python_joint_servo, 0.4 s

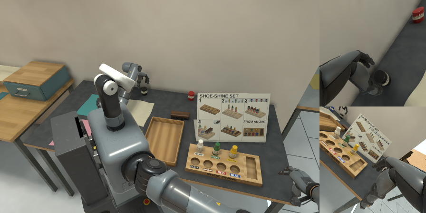R joints 67 83 -90 61 -19 63 87, 614 -415 175, 9 15 -98, 51 84 17, 96, tips 17 -13 122, 29 106 123, 6 107 125, -18 107 121. L joints 7 33 46 93 30 -85 -14, 424 679 99, 0 0 -100, -92 -39 0, 71, tips 17 -3 124, 28 -90 125, 6 -91 125, -13 -40 67. Torso joints 635. Base. Camera -25 -545 994, 33 68 -66, 89 -46 -3
right.servo_j([1.169, 1.453, -1.567, 1.060, -0.325, 1.094, 1.524])
right.gripper.move(0.096)
right.move_thumb(0.017, -0.013, 0.122)
right.move_index(0.029, 0.106, 0.123)
right.move_middle(0.006, 0.107, 0.125)
right.move_ring(-0.018, 0.107, 0.121)
left.servo_j([0.118, 0.584, 0.800, 1.615, 0.532, -1.476, -0.249])
left.gripper.move(0.071)
left.move_thumb(0.017, -0.003, 0.124)
left.move_index(0.028, -0.090, 0.125)
left.move_middle(0.006, -0.091, 0.125)
left.move_ring(-0.013, -0.040, 0.067)
torso.move(0.635)
base.move(0.000, 0.000, 0.000)

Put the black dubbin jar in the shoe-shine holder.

left.servo_j([0.108, 0.562, 0.792, 1.606, 0.524, -1.441, -0.257])
left.gripper.move(0.069)
left.move_thumb(0.017, -0.006, 0.124)
left.move_index(0.028, -0.088, 0.125)
left.move_middle(0.006, -0.089, 0.125)
